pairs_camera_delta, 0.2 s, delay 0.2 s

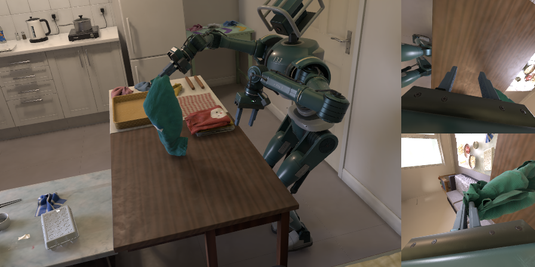R -160 -246 1489, -72 69 -9, 48 58 66, 7. L 173 -44 1398, -20 86 48, -95 -3 -32, 50. Base. Camera 1656, -9 -87 -48

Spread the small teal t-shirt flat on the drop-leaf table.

R: position x=+0 y=+0 z=+0 rotation rx=-0.1 ry=+0.0 rz=+0.1 grip=-1 | L: position x=+0 y=+0 z=+0 | base forward=-16 left=+66 turn_left=+1.6
